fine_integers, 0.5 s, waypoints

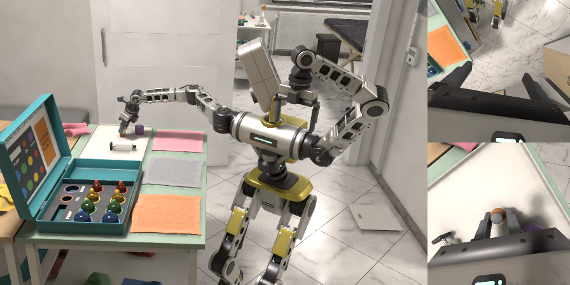R 51 -825 45, 11 -41 -90, -97 -26 0, 31. L 287 184 441, 0 0 -100, 0 100 0, 110. Base. Camera 1463 654 955, -76 -49 -43, -56 82 5
5080,-82476,4509,22464,-17240,5023,3097,28735,18427,44114,13,31409,-23,11000,0,0,0

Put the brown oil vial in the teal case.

4906,-82429,9507,22379,-17330,5004,2816,28736,18428,44113,13,31409,-22,11000,1,4,4
